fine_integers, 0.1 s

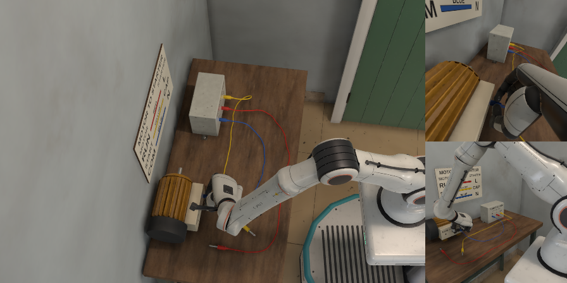R 695 -72 49, 40 -9 -91, -21 -98 0, 0, tips 20 52 154, 26 79 157, 9 63 92, -14 60 83, -31 58 75. Base. Camera 550 620 1848, 6 -45 -89, -100 -2 -6
69477,-7188,4909,30098,-3132,6469,0,2049,5226,15412,2577,7912,15726,911,6265,9242,-1433,5983,8261,-3087,5816,7484,0,0,0

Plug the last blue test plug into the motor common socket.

70284,-7306,5059,30111,-3113,6508,4,2652,6927,14610,2976,6213,14725,911,6365,9143,-1433,6083,8161,-2987,5816,7384,12,2,0
